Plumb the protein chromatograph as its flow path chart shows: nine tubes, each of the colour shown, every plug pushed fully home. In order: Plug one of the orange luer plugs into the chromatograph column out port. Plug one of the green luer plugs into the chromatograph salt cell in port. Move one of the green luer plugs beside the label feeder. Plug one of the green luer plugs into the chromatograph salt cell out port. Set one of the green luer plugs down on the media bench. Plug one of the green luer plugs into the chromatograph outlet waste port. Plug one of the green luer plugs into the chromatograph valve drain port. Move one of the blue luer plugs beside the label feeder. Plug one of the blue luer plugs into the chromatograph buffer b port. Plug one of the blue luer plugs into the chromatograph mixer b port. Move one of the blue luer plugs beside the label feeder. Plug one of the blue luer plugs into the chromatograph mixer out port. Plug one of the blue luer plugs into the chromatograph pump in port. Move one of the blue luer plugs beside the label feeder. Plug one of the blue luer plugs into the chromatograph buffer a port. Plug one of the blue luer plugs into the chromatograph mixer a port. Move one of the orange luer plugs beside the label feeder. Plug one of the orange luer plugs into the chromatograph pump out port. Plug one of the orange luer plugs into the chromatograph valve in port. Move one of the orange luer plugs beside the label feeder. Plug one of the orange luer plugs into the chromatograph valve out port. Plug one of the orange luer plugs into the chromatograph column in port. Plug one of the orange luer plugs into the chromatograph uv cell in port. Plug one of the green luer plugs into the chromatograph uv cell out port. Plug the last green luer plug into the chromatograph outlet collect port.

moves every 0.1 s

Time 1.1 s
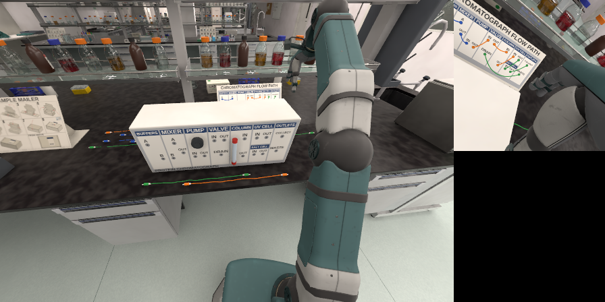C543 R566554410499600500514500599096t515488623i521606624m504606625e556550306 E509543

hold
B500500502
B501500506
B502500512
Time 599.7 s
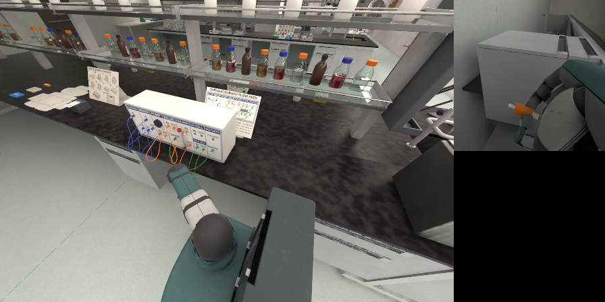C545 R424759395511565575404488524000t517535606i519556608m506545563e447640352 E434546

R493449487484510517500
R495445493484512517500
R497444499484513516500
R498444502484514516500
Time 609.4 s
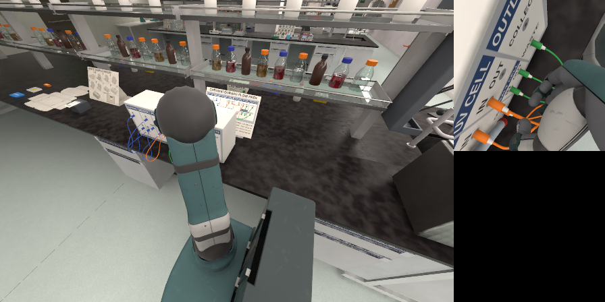C545 R451635408442549565555583486012t518528606i517566608m506544574e485535306 E434546

R479491473507474491500
R478491475508473490500
R478492475508473490500t500497500i500503500
R478493476508474490500
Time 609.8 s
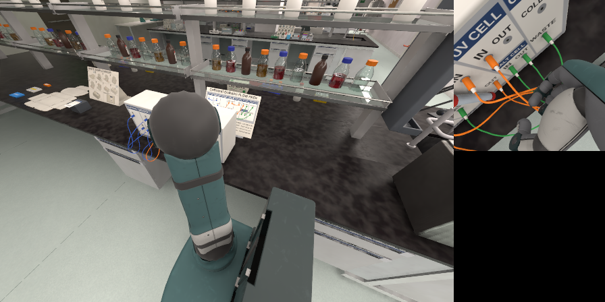C545 R442631396428553545565574519012t518527606i517566608m506544574e487532297 E434546

R478495476508474490500
R479498477509474490500
R480501479510474490500
R481506481510474490500
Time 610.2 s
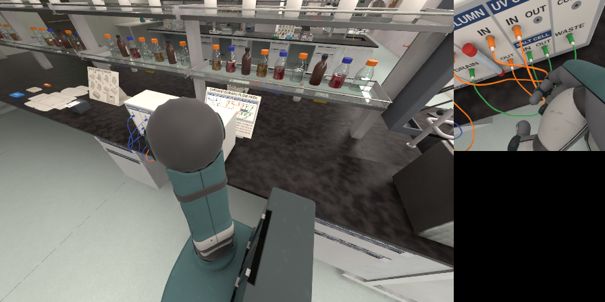C545 R434630385423559523561559553016t518525606i517569608m506544574e488532291 E434546

R482510483510475489500
R483515484511475489500
R484518485511475489500
R485522487512476489500
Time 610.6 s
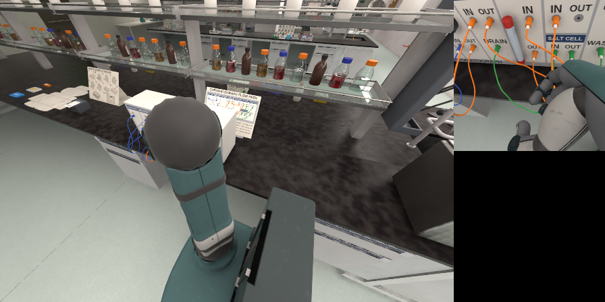C545 R428637378429570506544539581016t518525606i517569608m506544574e487532293 E434546

R486526488512476489500
R487528489512476488500
R488529489513477488500
R488529489513477489500
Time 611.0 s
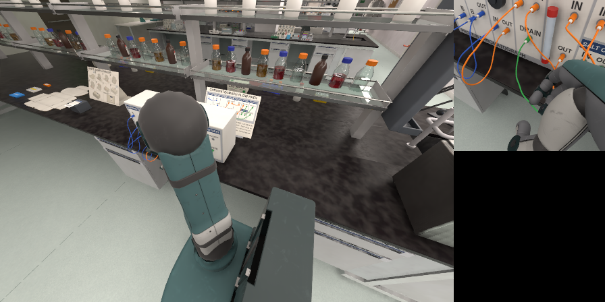C545 R423649373442581497517516597016t518525606i517569608m506544574e481534301 E434546

R488529489513477488500
R488529489514477488500
R489530490515478488500
R491533491515478488500
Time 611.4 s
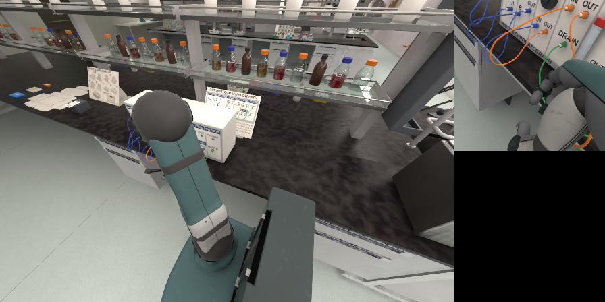C545 R419662369459591498484495599016t518525606i517569608m506544574e472538311 E434546

R494536492515479488500
R497539494516480487500
R501542496517480487500
R505546499517481486500
